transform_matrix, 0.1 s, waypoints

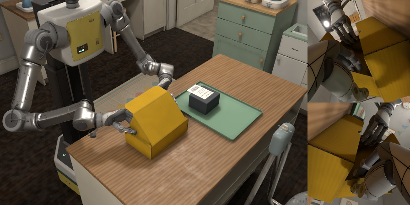R 650 -226 945, 98 8 -17, -6 99 12, 0, tips 16 37 133, 24 51 134, 6 52 134, -11 55 131. L 671 -8 944, 92 -33 -22, 31 94 -12, 38, tips 14 -23 134, 25 -78 135, 6 -78 135, -11 -78 131. Base. Camera 1294 -911 1822, -49 61 -62, 79 62 -1
right matrix: -0.178 -0.062 0.982 0.650 0.105 0.991 0.082 -0.226 -0.978 0.118 -0.170 0.945; gripper: 0.000; thumb: 0.016 0.037 0.133; index: 0.024 0.051 0.134; middle: 0.006 0.052 0.134; ring: -0.011 0.055 0.131
left matrix: -0.252 0.308 0.917 0.671 -0.043 0.943 -0.329 -0.008 -0.967 -0.122 -0.224 0.944; gripper: 0.038; thumb: 0.014 -0.023 0.134; index: 0.025 -0.078 0.135; middle: 0.006 -0.078 0.135; ring: -0.011 -0.078 0.131
base: 0.000 0.000 0.000

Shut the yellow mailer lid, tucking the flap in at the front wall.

right matrix: -0.184 -0.060 0.981 0.651 0.109 0.991 0.081 -0.227 -0.977 0.122 -0.175 0.944; thumb: 0.014 0.050 0.129; index: 0.023 0.046 0.131; middle: 0.006 0.047 0.132; ring: -0.011 0.048 0.129
left matrix: -0.256 0.309 0.916 0.623 -0.041 0.943 -0.329 0.005 -0.966 -0.122 -0.229 0.944; gripper: 0.039; middle: 0.006 -0.077 0.135
